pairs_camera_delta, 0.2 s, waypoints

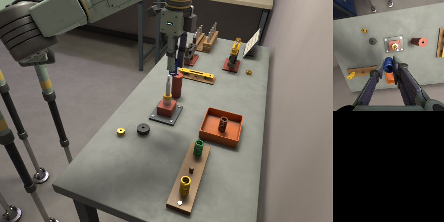R 20 -137 689, -5 78 62, 47 -53 71, 22. Base. Camera 1394, 5 -78 -63

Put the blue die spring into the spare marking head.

position x=-8 y=-14 z=+30 rotation rx=+0.5 ry=-0.1 rz=+0.1 grip=-21 | base forward=+0 left=+0 turn_left=+0.0
